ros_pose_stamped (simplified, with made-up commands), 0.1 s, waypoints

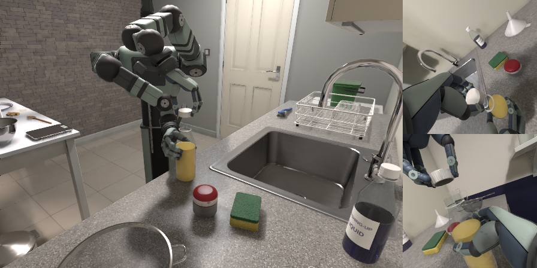R 580 166 99, 66 70 -26, 74 -66 12, 49, tips 12 8 104, 18 69 105, 4 69 105, -10 69 102. L 579 166 216, 0 0 -100, -26 -97 0, 29, tips 13 -16 104, 18 -59 106, 2 -58 105, -10 -52 102. Camera 1191 169 395, -93 6 -37, 6 100 1
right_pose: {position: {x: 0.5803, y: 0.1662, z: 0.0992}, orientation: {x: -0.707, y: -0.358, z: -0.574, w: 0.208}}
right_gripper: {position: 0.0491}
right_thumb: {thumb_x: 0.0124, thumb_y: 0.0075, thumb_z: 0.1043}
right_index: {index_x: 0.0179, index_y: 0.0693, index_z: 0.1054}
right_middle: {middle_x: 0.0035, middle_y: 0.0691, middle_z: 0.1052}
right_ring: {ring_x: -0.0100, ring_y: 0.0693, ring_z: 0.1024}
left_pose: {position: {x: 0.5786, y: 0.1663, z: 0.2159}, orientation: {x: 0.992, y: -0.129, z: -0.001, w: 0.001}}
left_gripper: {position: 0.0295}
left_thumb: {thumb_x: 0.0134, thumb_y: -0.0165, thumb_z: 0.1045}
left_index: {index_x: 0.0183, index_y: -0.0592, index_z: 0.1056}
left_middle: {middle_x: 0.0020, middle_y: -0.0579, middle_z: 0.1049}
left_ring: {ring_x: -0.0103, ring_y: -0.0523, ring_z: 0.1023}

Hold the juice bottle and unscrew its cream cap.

right_pose: {position: {x: 0.5997, y: 0.1547, z: 0.1092}, orientation: {x: -0.705, y: -0.359, z: -0.574, w: 0.211}}
right_gripper: {position: 0.0350}
right_thumb: {thumb_x: 0.0135, thumb_y: 0.0455, thumb_z: 0.0944}
right_index: {index_x: 0.0171, index_y: 0.0465, index_z: 0.1011}
right_middle: {middle_x: 0.0033, middle_y: 0.0567, middle_z: 0.1022}
right_ring: {ring_x: -0.0099, ring_y: 0.0624, ring_z: 0.1011}
left_pose: {position: {x: 0.5906, y: 0.1953, z: 0.2159}, orientation: {x: 0.991, y: -0.133, z: 0.000, w: 0.000}}
left_gripper: {position: 0.0157}
left_thumb: {thumb_x: 0.0178, thumb_y: -0.0550, thumb_z: 0.0881}
left_index: {index_x: 0.0170, index_y: -0.0342, index_z: 0.0957}
left_middle: {middle_x: 0.0035, middle_y: -0.0445, middle_z: 0.0996}
left_ring: {ring_x: -0.0103, ring_y: -0.0531, ring_z: 0.1024}
